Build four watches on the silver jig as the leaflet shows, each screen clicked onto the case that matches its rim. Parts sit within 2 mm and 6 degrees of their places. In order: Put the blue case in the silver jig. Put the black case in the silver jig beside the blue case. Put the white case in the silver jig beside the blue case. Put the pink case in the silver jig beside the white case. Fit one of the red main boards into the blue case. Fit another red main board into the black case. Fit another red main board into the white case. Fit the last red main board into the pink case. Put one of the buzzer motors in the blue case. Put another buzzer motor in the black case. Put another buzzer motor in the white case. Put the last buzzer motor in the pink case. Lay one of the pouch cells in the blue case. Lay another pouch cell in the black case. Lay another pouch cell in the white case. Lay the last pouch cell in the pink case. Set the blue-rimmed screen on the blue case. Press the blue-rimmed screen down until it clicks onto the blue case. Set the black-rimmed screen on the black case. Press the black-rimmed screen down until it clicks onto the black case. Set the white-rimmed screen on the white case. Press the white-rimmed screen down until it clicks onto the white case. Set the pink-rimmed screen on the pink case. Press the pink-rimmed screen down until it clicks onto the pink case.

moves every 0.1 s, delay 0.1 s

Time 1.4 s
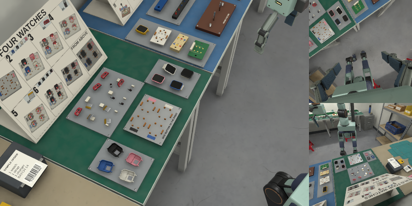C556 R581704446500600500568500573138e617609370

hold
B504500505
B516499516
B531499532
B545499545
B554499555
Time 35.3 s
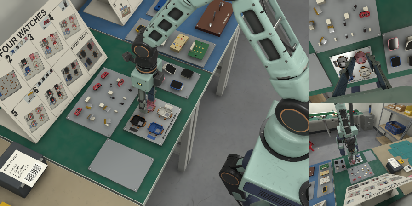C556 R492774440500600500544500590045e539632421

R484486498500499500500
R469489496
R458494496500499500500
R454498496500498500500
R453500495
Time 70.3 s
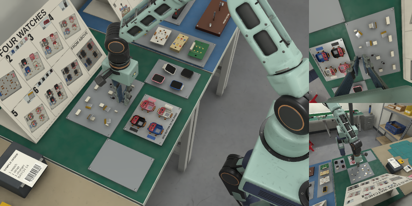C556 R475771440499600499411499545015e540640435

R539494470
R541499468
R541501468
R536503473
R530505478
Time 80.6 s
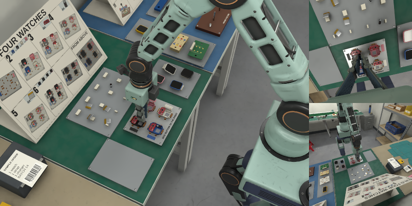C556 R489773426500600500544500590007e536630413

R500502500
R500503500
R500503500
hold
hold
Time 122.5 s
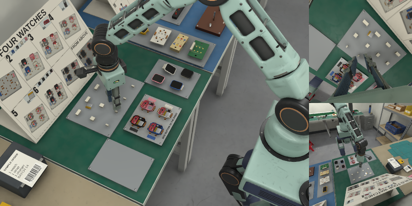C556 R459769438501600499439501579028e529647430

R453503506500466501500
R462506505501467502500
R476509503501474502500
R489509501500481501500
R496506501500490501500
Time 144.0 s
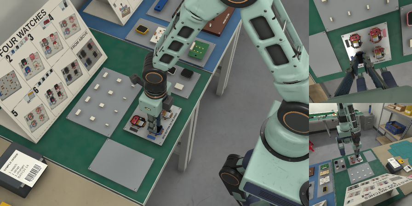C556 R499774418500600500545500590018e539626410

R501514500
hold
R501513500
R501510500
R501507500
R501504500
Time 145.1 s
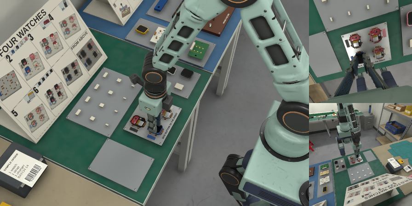C556 R499773418500600500545500590018e540626410

R503489504
R509488517
R516492532
R520497542
R522499546500501500500
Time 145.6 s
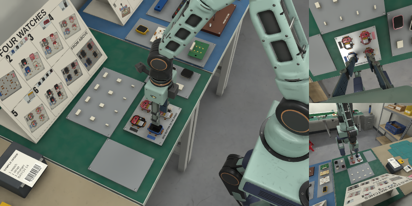C556 R505769430500600500545500590044e548623415

R523500547
R523500547500501500500
R523500547
R523500546501501500500
R524500546
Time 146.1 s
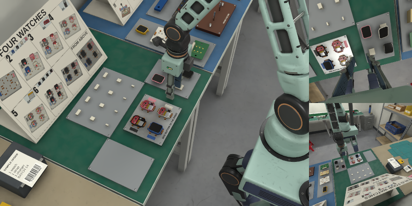C556 R517769455499600500546501589044e557625428

R522500545501501500500
R520501541
R516502533500501499500
R510504522
R505506511
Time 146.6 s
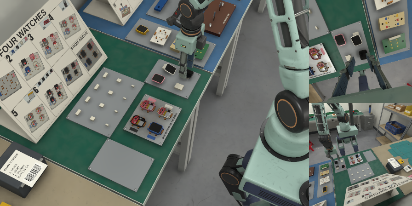C556 R526769474500600499547501588044e562628436

R502505504
hold
R500500500
hold
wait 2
R500504500
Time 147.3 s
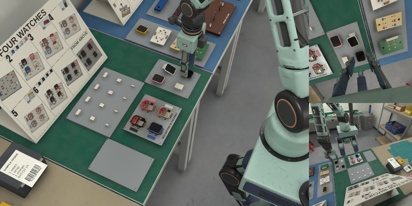C556 R527771476500600500547500588044e562630438

R500508500500501500500
R499509500
R499506500
R500505500
R500505500
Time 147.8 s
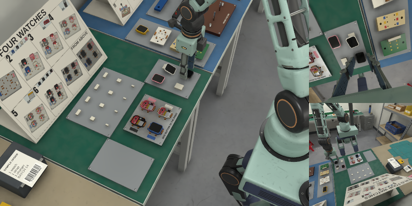C556 R527774476500600500548500588044e561632439

hold
hold
hold
hold
R500500500500500500487
hold
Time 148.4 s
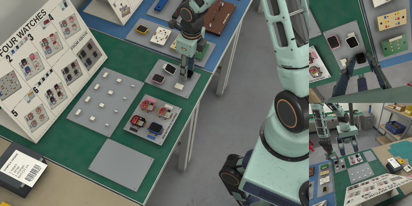C556 R527775476500600500548500588042e560632440

hold
hold
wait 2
R500493500
R498486497
R488484485
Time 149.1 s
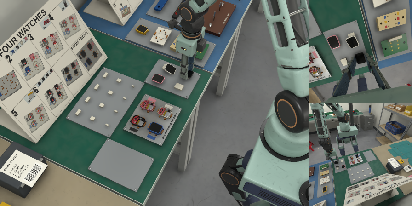C556 R527773476500600500548500588035e561630438

R476488472500499500500
R469494463
R465497459500499500500
R466500459
R465500458499499500500
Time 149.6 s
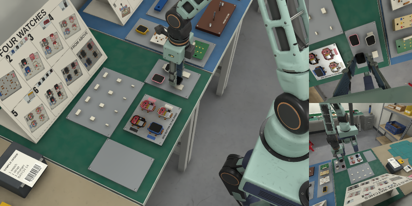C556 R512769459500600501547499588035e552627427

R465500458
R465500459500499501500
R464500459500499501500
R466501460
R470503464499499500500e483506488
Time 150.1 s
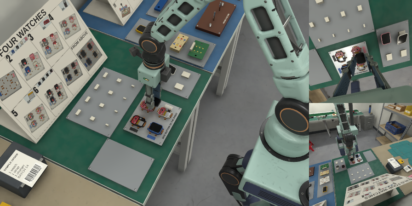C556 R493769436500600501546500589035e541628416

R476505470e485507492
R484507482
R492509491500499501500
R497507497
hold
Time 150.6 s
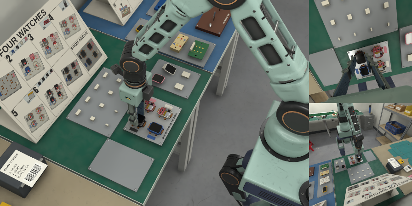C556 R484772425500600500544500590034e535631414

hold
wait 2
R500501501
R500502501
R500503500
hold
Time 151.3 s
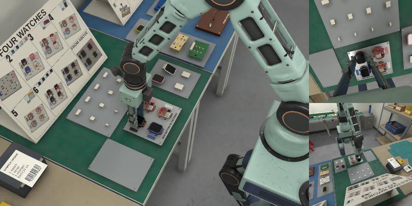C556 R484773425500600500544500590034e534632414

R500501500
hold
hold
R500501500500500500510
R500501500500500500508
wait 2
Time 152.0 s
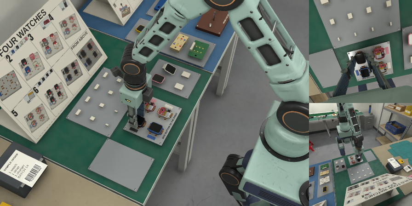C556 R484774425500600500544500590043e534632414

R500497500
R500493500
R500493500
R501497500
hold
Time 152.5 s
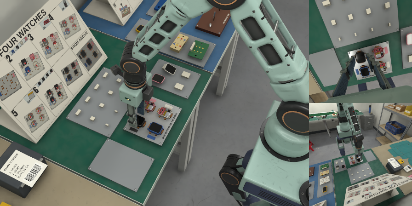C556 R484772425500600500544500590043e535631414

hold
hold
hold
R500500500500500500476
hold
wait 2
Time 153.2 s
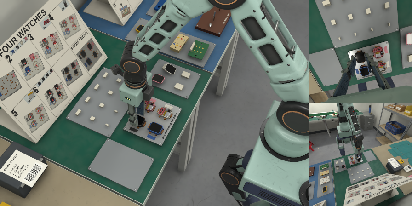C556 R484772425500600500544500590024e535631414

hold
hold
R500501500
R500503500
R500504500
R499504500
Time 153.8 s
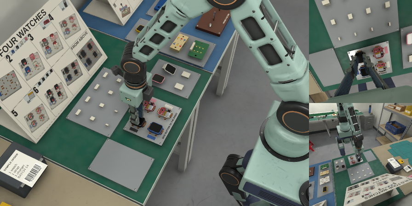C556 R484773425500600500544500590019e535631414

R500503500
R500502500
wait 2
R500505500
R500508500
R501510500
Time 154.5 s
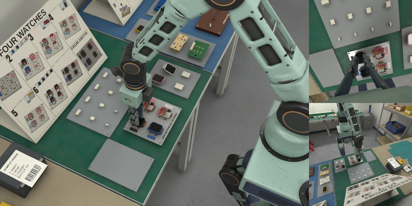C556 R484773425500600500544500590019e534632414

R501512500
R500513500
R500514500
hold
hold
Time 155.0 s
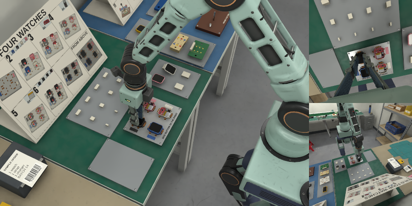C556 R484774425499600500544500590019e534632414

R501510500
R501507500
R501504500
R500502500
R500501500
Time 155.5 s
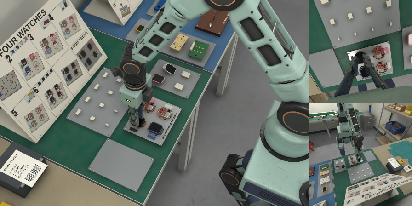C556 R484774425500600500544500590019e534632414

hold
hold
hold
R501495500500500500525
R502488503
R509486515501500502500
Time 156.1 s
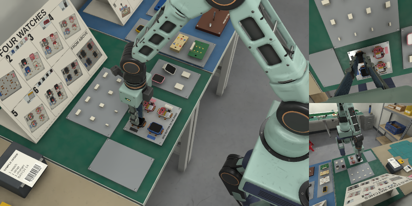C556 R485771425500600500544500590029e536630414

R516488529502499503500
R522492539503499504500
R524497543503499504500
R524500543503499504500
R524500544503499504500
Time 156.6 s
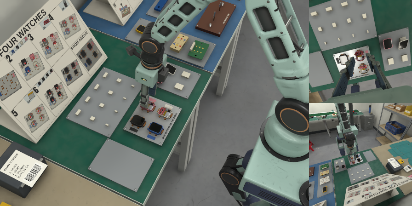C556 R495767445492600505543499590044e547626420

R525500544503499504500
R525500545503499505500
R525501544503499504500
R525501544503499504500
R521501539503499504500
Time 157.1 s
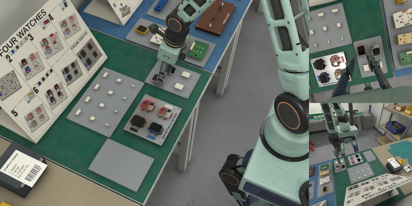C556 R509768469484598509541498591044e560627432

R517501532503499503500
R510504521502499502500
R504506510
R502504504501500500500
hold
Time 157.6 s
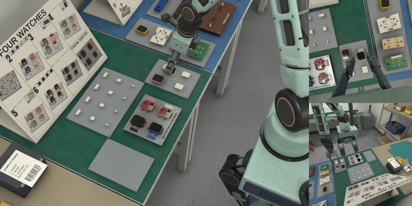C556 R514769479480597512539497592044e566629438

R500500500
hold
hold
hold
R498506501500499500500
R497512502499498500500
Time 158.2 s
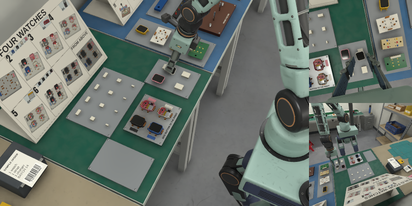C556 R514770480480597512539496592044e565630438

R497513502499498499500
R498510501
R499507500
R500505501
hold
